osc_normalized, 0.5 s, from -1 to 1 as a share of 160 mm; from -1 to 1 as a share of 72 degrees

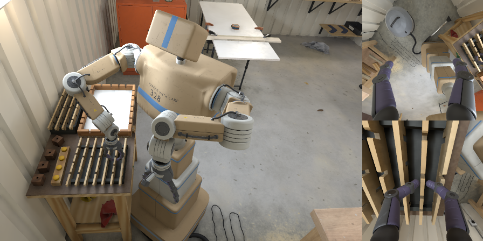R 287 -187 47, 0 0 -100, -63 78 0, 13, tips 0 -15 146, 0 15 147. L 404 212 335, 0 0 -100, 0 -100 0, 126, tips 0 75 146, 0 -74 147. Base. Camera 779 495 1137, -62 -37 -69, -58 81 8

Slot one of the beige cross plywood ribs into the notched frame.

[0.002, 0.001, -0.008, 0.000, 0.000, 0.000, 1.00, 0.000, 0.088, -0.035, 0.000, -0.122, -0.053, 0.000, 0.000, 0.000, 0.000, 0.000, 0.000, -1.00, 0.000, 0.000, 0.000, 0.000, 0.000, 0.000, 0.000, 0.000, 0.000]
